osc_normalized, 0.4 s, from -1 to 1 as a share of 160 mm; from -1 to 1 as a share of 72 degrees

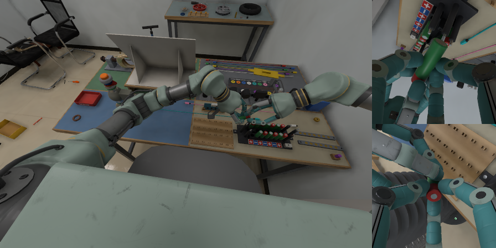R 428 -213 185, -3 70 -72, -1 -72 -70, 14, tips 0 -15 147, 12 7 147, -14 8 147. L 435 -187 168, 0 -70 -71, 50 62 -61, 11, tips 0 11 144, 20 -11 146, -6 0 145. Base. Camera 93 7 616, 51 8 -86, 14 -99 0

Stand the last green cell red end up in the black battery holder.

[0.000, 0.000, 0.000, 0.000, 0.000, 0.000, 1.00, 0.000, 0.017, -0.012, -0.023, -0.013, -0.017, 0.025, -0.015, -0.017, 0.000, 0.000, 0.000, 0.000, 0.000, 0.000, 0.74, 0.000, 0.055, 0.014, 0.079, -0.043, 0.027, -0.079, -0.030, 0.030, 0.000, 0.000, 0.000]
